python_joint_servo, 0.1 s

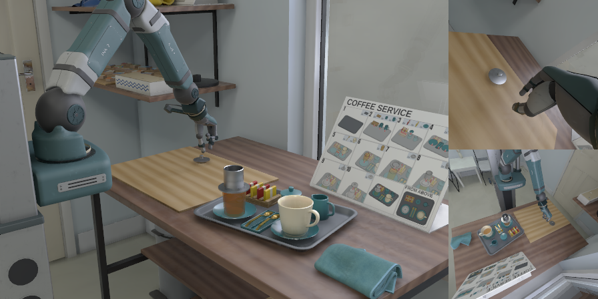R joints -20 37 110 -4 0, 592 210 88, -1 -1 -100, 94 35 -1, 11, tips 15 29 125, 15 66 125, 6 43 74. Torso joints 623. Base. Camera -287 -1201 586, 53 79 -29, 83 -56 -2
arm.servo_j([-0.350, 0.649, 1.917, -0.063, -0.005])
arm.gripper.move(0.011)
arm.move_thumb(0.015, 0.029, 0.125)
arm.move_index(0.015, 0.066, 0.125)
arm.move_middle(0.006, 0.043, 0.074)
torso.move(0.623)
base.move(0.000, 0.000, 0.000)

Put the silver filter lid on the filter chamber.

arm.servo_j([-0.418, 0.751, 1.778, -0.038, 0.002])
